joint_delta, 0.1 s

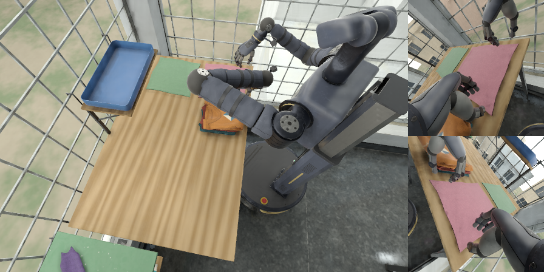R joints 33 37 -22 109 71 -89 -28, 490 -175 59, 0 0 -100, 38 92 0, 37, tips 15 21 125, 21 73 125, 4 73 126, -13 73 122, -27 76 109. L joints 98 13 -111 133 50 -89 123, 372 0 58, 0 0 -100, -100 5 0, 38, tips 16 -21 124, 21 -73 125, 4 -73 125, -12 -74 122, -28 -75 109. Torso joints 620. Base. Camera 24 641 934, 33 -32 -89, -73 -68 -2

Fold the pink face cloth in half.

R479499495492487521483501t500500500i500500500m500499500r500500500l500500500 L486490471490470510515499t500500500i500500500m500501500r500500500l500500500 T499 B500500500
